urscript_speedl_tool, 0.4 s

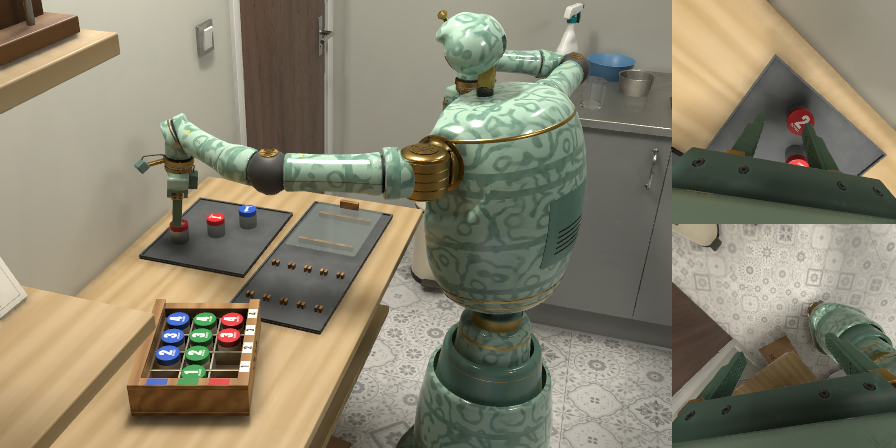R 366 829 2059, 0 100 0, 72 0 -70, 110. L -372 878 1633, -11 99 -2, -15 1 99, 53. Base. Camera 1820, 0 48 88, 100 -1 0

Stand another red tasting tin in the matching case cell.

speedl(in_tool([0.000, 0.000, 0.000, 0.00, 0.00, 0.00]), a=5) # right
rq_move(0) # right
speedl(in_tool([-0.004, 0.058, -0.001, 0.01, 0.01, -0.09]), a=5) # left
rq_move(133) # left
set_base([0.000, 0.000, 0.000])
